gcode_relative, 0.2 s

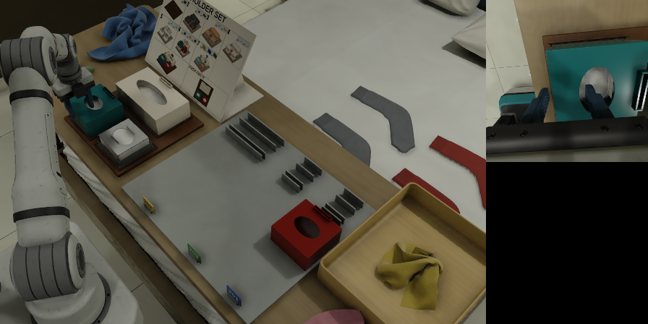R 390 578 85, 0 0 -100, 100 2 0, 54. Camera 32 -579 1145, 43 49 -76, 76 -66 0

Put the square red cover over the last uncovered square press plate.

G91 G1 X0.8 Y-2.9 Z15.2
